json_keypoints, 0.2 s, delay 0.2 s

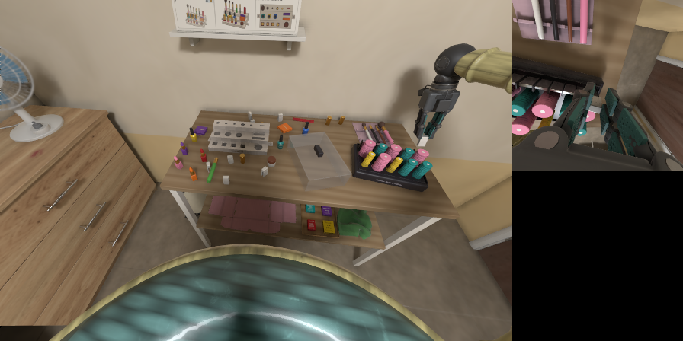R 782 -508 142, -21 -18 -96, -9 -98 20, 21. Camera 126 12 582, 63 11 -77, 18 -98 0
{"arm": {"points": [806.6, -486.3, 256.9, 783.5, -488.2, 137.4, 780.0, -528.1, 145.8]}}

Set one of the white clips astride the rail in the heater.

{"arm": {"points": [797.4, -486.1, 245.9, 772.8, -492.5, 127.6, 769.8, -523.3, 134.1]}}
